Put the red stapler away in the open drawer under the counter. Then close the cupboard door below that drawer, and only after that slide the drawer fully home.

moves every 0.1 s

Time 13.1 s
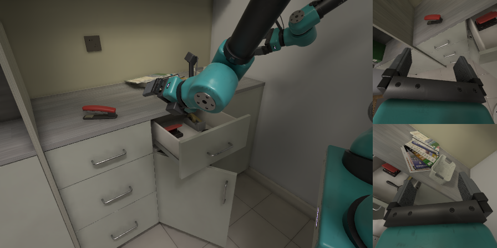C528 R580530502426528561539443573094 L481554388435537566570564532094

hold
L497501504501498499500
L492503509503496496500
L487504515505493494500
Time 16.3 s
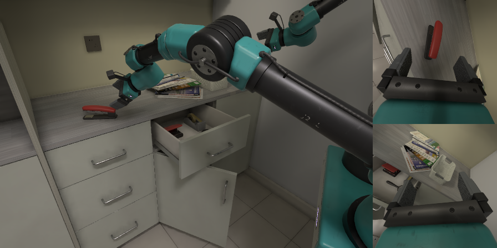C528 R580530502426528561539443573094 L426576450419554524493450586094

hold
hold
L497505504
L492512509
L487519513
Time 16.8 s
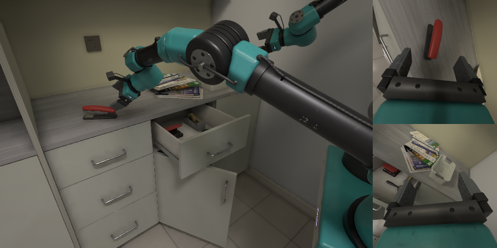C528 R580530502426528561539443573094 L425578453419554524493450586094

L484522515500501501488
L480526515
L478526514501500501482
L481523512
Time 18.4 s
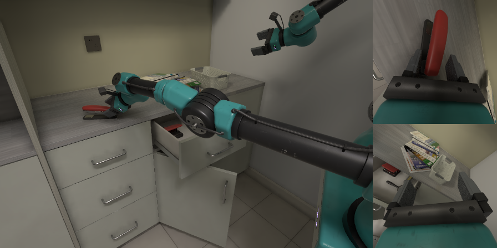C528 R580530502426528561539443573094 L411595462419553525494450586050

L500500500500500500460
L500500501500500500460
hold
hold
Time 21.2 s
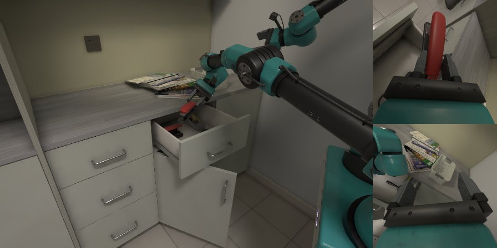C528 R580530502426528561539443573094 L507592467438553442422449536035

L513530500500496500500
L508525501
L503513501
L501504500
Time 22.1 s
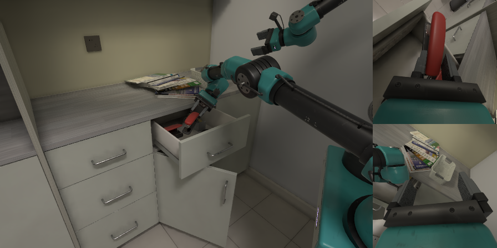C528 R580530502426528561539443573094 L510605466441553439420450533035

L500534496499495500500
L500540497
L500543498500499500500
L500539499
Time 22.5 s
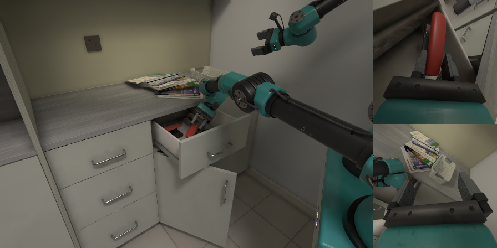C528 R580530502426528561539443573094 L510622465444553436419450529035

L500533500
L501527501
L500523500
L500518500
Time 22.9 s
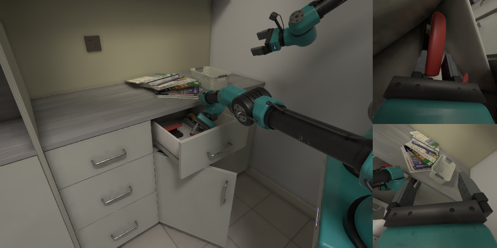C528 R580530502426528561539443573094 L510634465444553436419450529035

L500514500
L500509500
L500507500
L500503500
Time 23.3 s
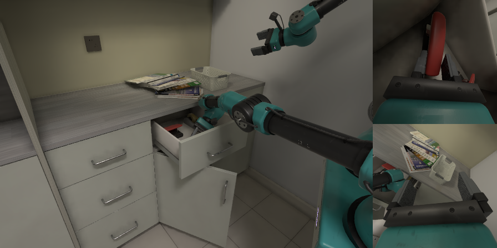C528 R580530502426528561539443573094 L510639465444553436419450529035

hold
hold
L500500500
L500501500
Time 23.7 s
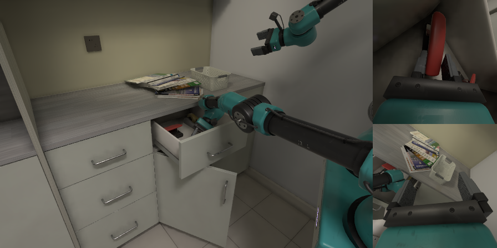C528 R580530502426528561539443573094 L510640465444553436419450529035

L500502500
L500503500
L500499500
hold
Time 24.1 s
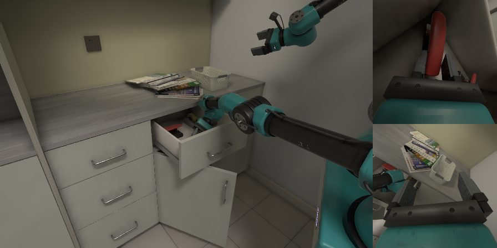C528 R580530502426528561539443573094 L511640465444553436419450530035

hold
hold
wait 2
L500500500
L500502500500500500526
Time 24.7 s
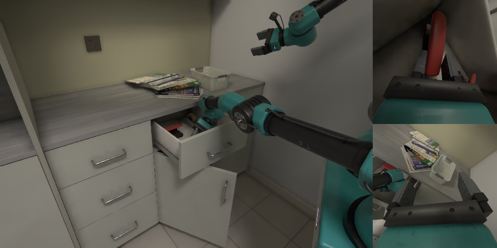C528 R580530502426528561539443573094 L510640465444553436419450529035

hold
hold
hold
hold
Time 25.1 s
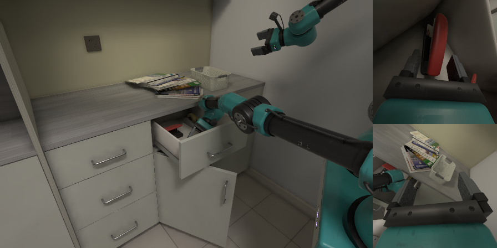C528 R580530502426528561539443573094 L510640465444554436419450529061

hold
L501498499
L502489499
L504476499
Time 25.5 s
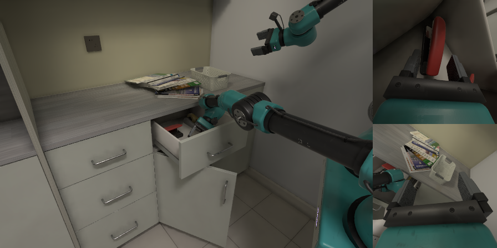C528 R580530502426528561539443573094 L511637464444553436419450529061

L504463499
L502453499
L501449500
L500448500500499500534
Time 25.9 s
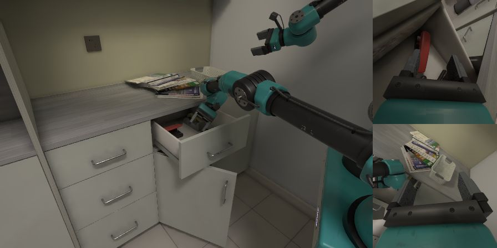C528 R580530502426528561539443573094 L512617464444554437419450529061

L499449500
L499450499
L495452493
L488454486
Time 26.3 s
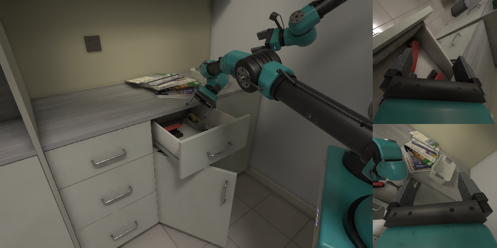C528 R580530502426528561539443573094 L510595462444554436419450529094

L480465476
L473474468
L469484464
L469489463
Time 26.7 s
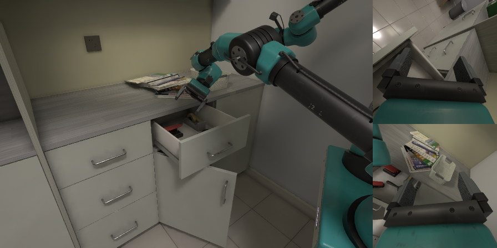C528 R580530502426528561539443573094 L498585448444553436418450529094

L468491462
L469492463
L473493468
L479494476
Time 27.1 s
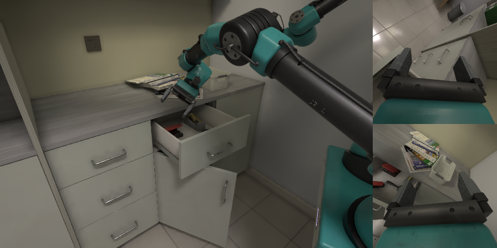C528 R580530502426528561539443573094 L485581433445553436418450529094

L489497487
hold
hold
hold
R495510494501499498488
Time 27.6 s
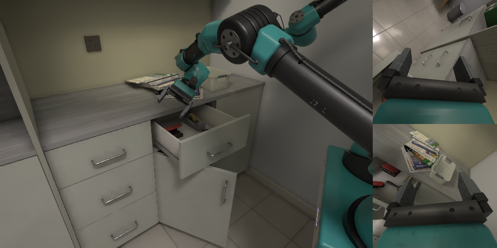C528 R580530502426528561539443573094 L484581431445553436418450529094

R490521487503498496477
R486530481504496495500
R485535478505495494476
R483540475505495493500
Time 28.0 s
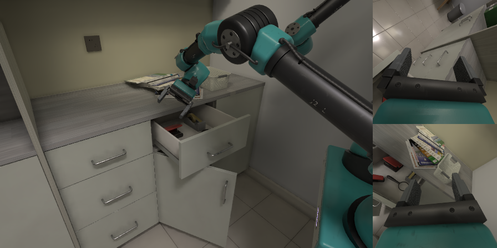C528 R575542495425530559531437571065 L484581431445553436418450529094

R482542473506495492482
R481544473506495492500
R482544473506495492485
R482543472506494492500
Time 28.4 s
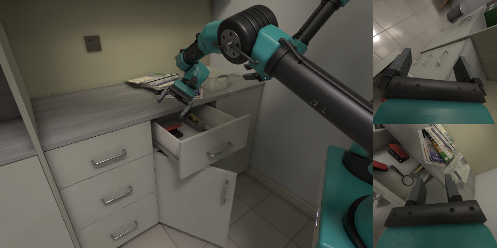C528 R568558484425533557519429567043 L484581431445553436418450529094

R483544471506494493485
R484544471506494493500
R485544471507494493485
R486543471507494493500
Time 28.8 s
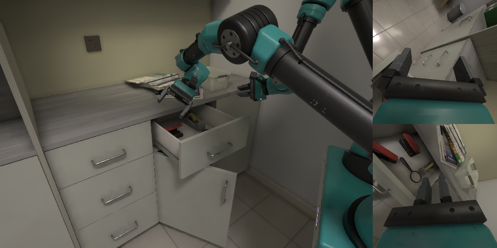C528 R560579470423536553503420560015 L484581431445553436418450529094

R487544470507493493485
R489543470507493494500
R490544469507493494500
R492544469507493495500
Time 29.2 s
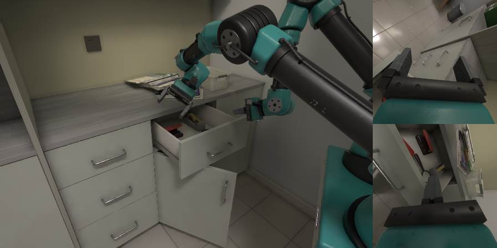C528 R555599457422539549489414551000 L484581431445553436418450529094

R493544469507493495500
R494545469507493496500
R496544468508492496500
R498544469508492496500
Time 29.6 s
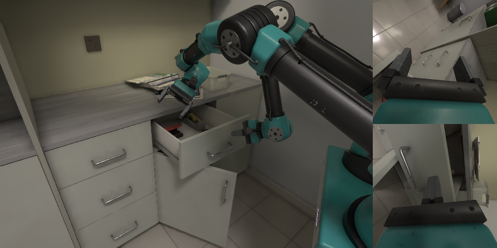C528 R552618444419538545479410539000 L484581431445553436418450529094

R498545468508493497500
R498544468508493497500
R499544468508493497500
R499543469508494497500
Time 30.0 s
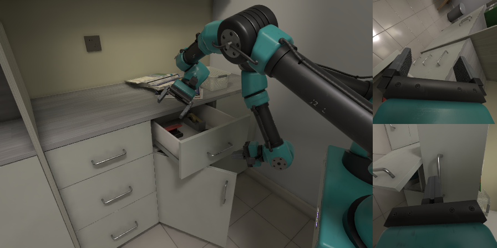C528 R551635431417537541472408526000 L484581431445553436418450529094

R500543469508495497500
R500543469508496497500
R500544471508497496500
R500547474508497495500
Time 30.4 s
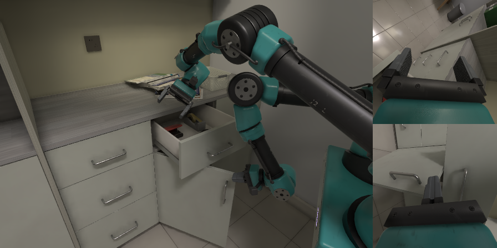C528 R551657416416536540465407511000 L484581431445553436418450529094

R501548479508498495500
R501550484508500495500
R501552487508501495500
R500553491508501494500
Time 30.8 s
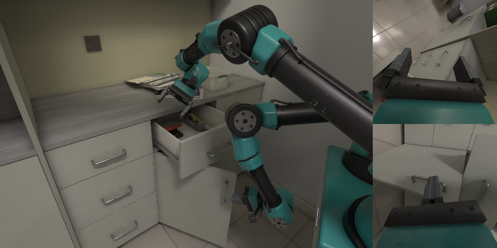C528 R551679409418537544458409499000 L484581431445553436418450529094

R499553496508501494500
R497552502507502494500
R496551507507503494500
R494547513507504494500
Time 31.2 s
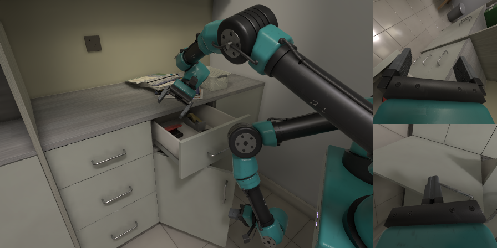C528 R549702409423538551450414490000 L484581431445553436418450529094

R492539517506504495500
R490529519505503496500
R491522519504503496500
R493515516503502497500
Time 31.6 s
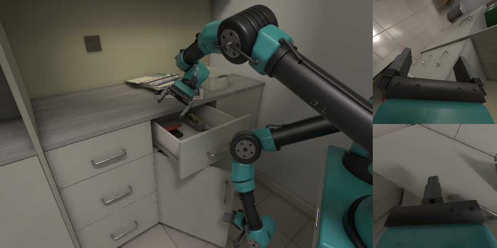C528 R545716417429538559444418485000 L484581431445553436418450529094

R495510512502502498500
R497506507501501499500
hold
hold
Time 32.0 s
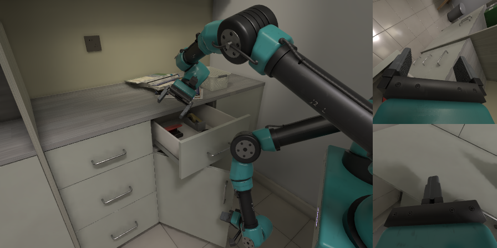C528 R544719420430538560443420484000 L484581431445553436418450529094

R500499500
hold
hold
R503500507
R506499514
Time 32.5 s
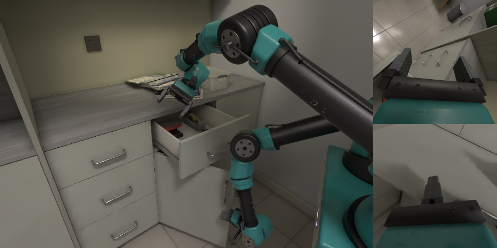C528 R545718423430538560443419484000 L484581431445553436418450529094

R508500519501500501500
R508502521503501502500
R510501526505501504500
R511500530506501507500
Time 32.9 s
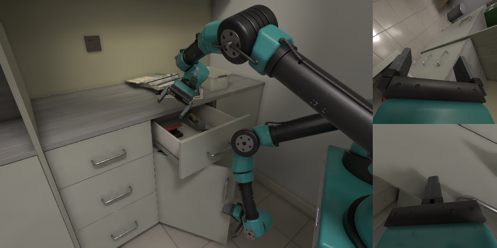C528 R549719433429532563446418481000 L484581431445553436418450529094

R511500536508501509500
R511500541509500510500
R510501545510498511500
R508501548511497512500
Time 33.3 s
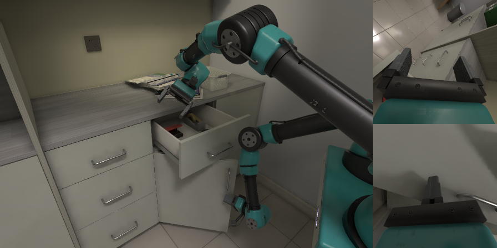C528 R553719451425511565460414468000 L484581431445553436418450529094

R506500549510496510500
R504500550509494509500
R500500551508493507500
R498500549507492504500
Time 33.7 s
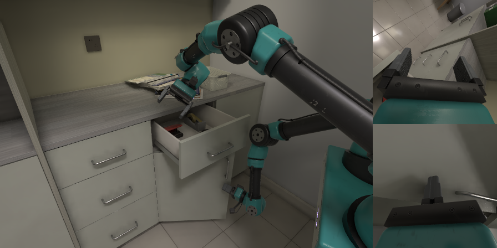C528 R554719473419493558474415454000 L484581431445553436418450529094

R495500550506491502500
R493501549504490500500
R491501547502491498500
R490500543501492497500
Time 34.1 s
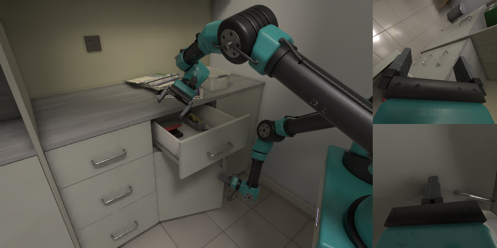C528 R551719494412490547481418446000 L484581431445553436418450529094

R488500538501493496500
R488501535501494496500
R488500532500494496500
R488500529500495496500
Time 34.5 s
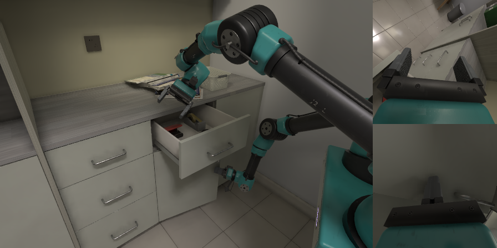C528 R546719509408494538482420443000 L484581431445553436418450529094

R488500524500496496500
R489500521500497496500
R490500520500497497500
R491500517500498497500
